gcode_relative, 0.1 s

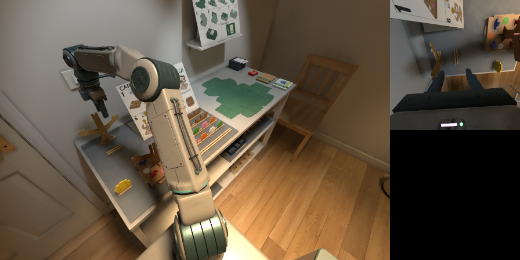R 660 -19 242, -1 4 -100, -100 0 1, 52. Base. Camera -18 93 684, 51 -50 -70, -70 -71 0

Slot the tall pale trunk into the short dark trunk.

G91 G1 X21.4 Y6.4 Z-4.2 A-0.7 B0.0 C0.4 S52.4
